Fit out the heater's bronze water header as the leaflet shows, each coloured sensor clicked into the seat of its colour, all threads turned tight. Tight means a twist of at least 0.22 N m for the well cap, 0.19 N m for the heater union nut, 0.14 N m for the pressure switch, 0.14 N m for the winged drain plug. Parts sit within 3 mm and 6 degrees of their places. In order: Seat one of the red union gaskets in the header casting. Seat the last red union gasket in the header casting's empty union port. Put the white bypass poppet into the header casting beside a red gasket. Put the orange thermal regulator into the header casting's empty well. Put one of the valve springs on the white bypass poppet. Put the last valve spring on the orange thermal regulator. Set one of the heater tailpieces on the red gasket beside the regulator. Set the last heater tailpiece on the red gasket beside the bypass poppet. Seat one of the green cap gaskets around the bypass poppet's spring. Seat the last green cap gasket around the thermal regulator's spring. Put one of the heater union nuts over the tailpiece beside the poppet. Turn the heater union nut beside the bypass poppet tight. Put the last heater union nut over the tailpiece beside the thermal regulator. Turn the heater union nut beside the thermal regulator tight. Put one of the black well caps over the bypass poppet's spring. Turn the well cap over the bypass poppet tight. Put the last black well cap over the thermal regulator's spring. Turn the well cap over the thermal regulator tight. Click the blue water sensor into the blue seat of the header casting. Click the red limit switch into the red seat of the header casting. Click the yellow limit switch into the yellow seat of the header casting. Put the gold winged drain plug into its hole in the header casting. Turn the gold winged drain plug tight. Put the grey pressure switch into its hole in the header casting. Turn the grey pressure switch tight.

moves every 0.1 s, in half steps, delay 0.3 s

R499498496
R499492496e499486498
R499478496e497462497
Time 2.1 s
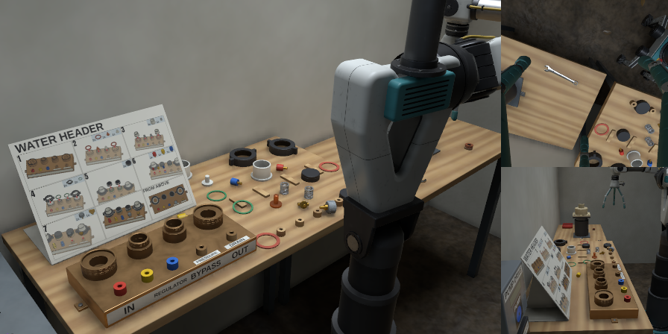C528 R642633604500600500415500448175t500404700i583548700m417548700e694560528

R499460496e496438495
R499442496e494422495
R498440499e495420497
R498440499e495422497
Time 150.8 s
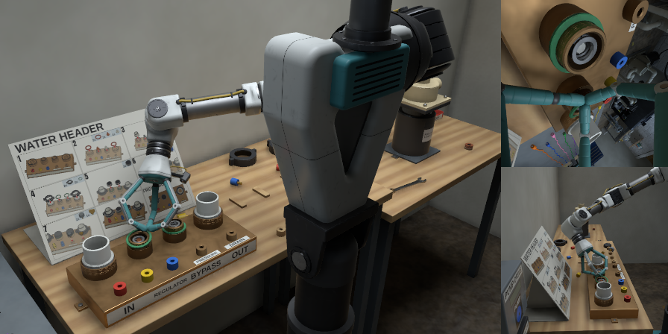C528 R442678493493571430508431428003t500493666i507503666m492505668e535600539

R494476487544522479500t500484501i512507501m489506500
R489480484555528476500t500482500i515509501m486508500
R486486481562532476500t500489500
R486490479562536478500
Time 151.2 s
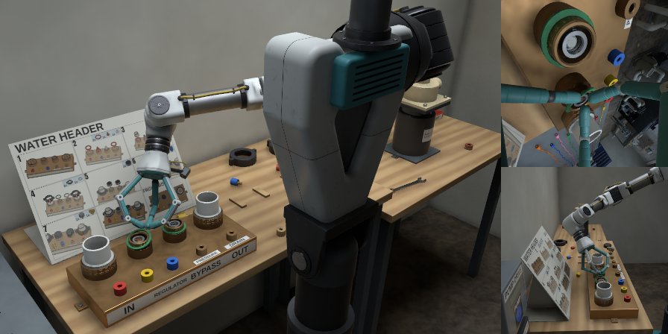C528 R442675493494580440500440420023t500482667i515508667m485509668e535595542

R486492479565538481500
R486494479565540485500
R484496482562538490500
R487498485546528493500
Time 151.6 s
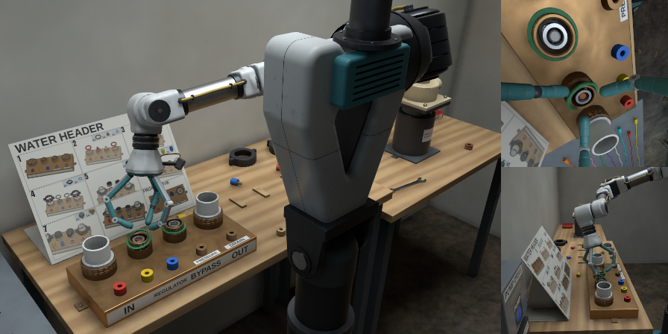C528 R440675492497596471477471407046t500471667i525515668m475515668e527587541

R493496492526516497500
hold
hold
R501498498
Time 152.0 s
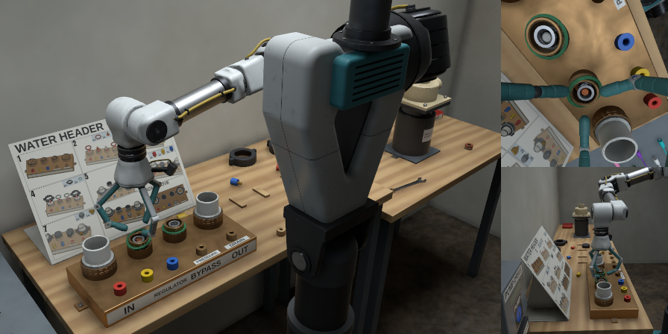C528 R438675492500600499461499408046t500471667i525515668m474515668e517584536

hold
R499506496
R499518496
R501530496
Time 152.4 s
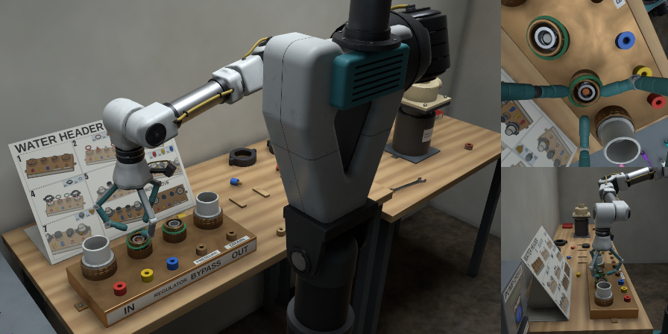C528 R438675492500600500460500408046t500471667i525515668m474515668e516584536

R501536496
R499538496
R499538496
R499538496
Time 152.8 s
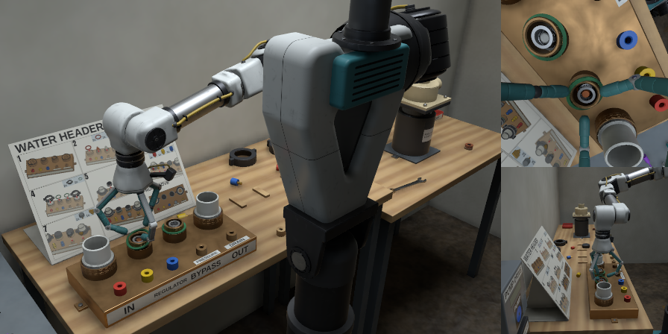C528 R438679492500600500460500408046t500471667i525515668m474515668e516586535

R501536496
R501532496
hold
Ri500501503
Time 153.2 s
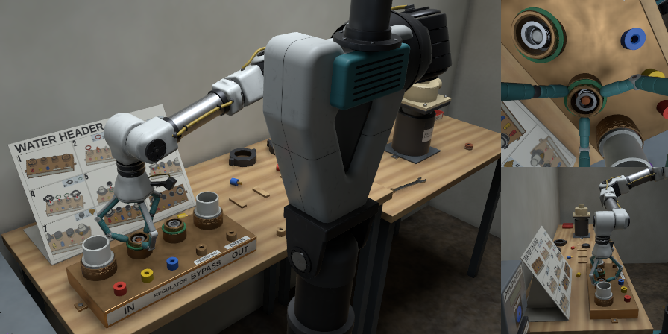C528 R438684492499600500460500408046t500470667i525514666m475514666e516589534

Rt500501501i500501505m499501504
R503522497t500502501
Ri500501506m499502505
R503518497
